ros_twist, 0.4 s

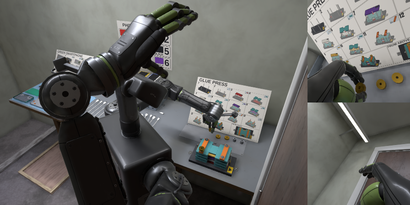R 57 -200 770, 91 15 -39, 39 4 92, 96, tips 15 -12 123, 21 106 124, 4 106 125, -13 107 122, -28 104 102. L 560 159 69, 1 0 -100, -56 -83 0, 19, tips 15 -29 124, 24 -61 125, 7 -65 125, -9 -41 57, -21 -40 52. Base. Camera -173 -555 920, 38 74 -55, 87 -49 -4

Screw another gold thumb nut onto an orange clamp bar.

right_twist: {linear: {x: -0.001, y: 0.000, z: 0.000}, angular: {x: 0.00, y: 0.00, z: 0.00}}
right_gripper: {position: 0.096}
right_thumb: {thumb_x: 0.000, thumb_y: 0.000, thumb_z: 0.000}
right_index: {index_x: 0.000, index_y: 0.000, index_z: 0.000}
right_middle: {middle_x: 0.000, middle_y: 0.000, middle_z: 0.000}
right_ring: {ring_x: 0.000, ring_y: 0.000, ring_z: 0.000}
right_little: {little_x: 0.000, little_y: 0.000, little_z: 0.000}
left_twist: {linear: {x: -0.154, y: -0.114, z: 0.169}, angular: {x: 0.01, y: -0.01, z: -0.58}}
left_gripper: {position: 0.004}
left_thumb: {thumb_x: 0.000, thumb_y: -0.005, thumb_z: -0.003}
left_index: {index_x: 0.001, index_y: 0.005, index_z: 0.000}
left_middle: {middle_x: -0.002, middle_y: 0.003, middle_z: -0.003}
left_ring: {ring_x: -0.001, ring_y: -0.006, ring_z: -0.006}
left_little: {little_x: -0.001, little_y: -0.003, little_z: -0.001}
cmd_vel: {linear: {x: 0.000, y: 0.000}, angular: {z: 0.000}}
